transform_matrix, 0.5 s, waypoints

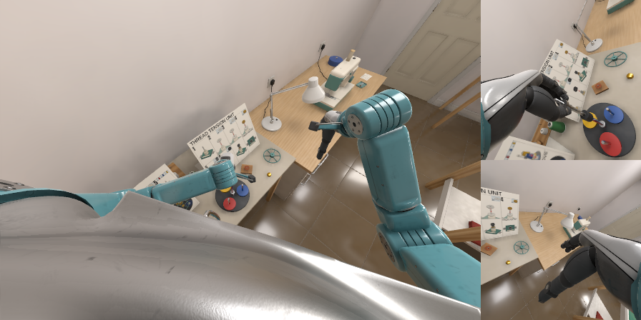R 456 -123 1343, 0 0 -100, 100 0 0, 96, tips 15 -12 123, 21 106 124, 4 106 125. L 370 159 1145, 5 2 -100, -92 -40 -5, 11, tips 16 -34 125, 24 -60 125, 6 -60 125. Base. Head 17 58. Camera 77 21 1732, 51 16 -84, 30 -95 0
right matrix: 0.000 1.000 0.000 0.456 1.000 0.000 0.000 -0.123 0.000 0.000 -1.000 1.343; gripper: 0.096; thumb: 0.015 -0.012 0.123; index: 0.021 0.106 0.124; middle: 0.004 0.106 0.125
left matrix: 0.397 -0.917 0.045 0.370 -0.918 -0.396 0.020 0.159 -0.001 -0.050 -0.999 1.145; gripper: 0.011; thumb: 0.016 -0.034 0.125; index: 0.024 -0.060 0.125; middle: 0.006 -0.060 0.125
base: 0.000 0.000 0.000
head: 0.303 1.004

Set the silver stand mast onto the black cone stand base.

left matrix: 0.397 -0.917 0.045 0.370 -0.918 -0.396 0.020 0.159 -0.001 -0.050 -0.999 1.137; gripper: 0.000; thumb: 0.018 -0.056 0.116; index: 0.022 -0.050 0.121; middle: 0.006 -0.050 0.121
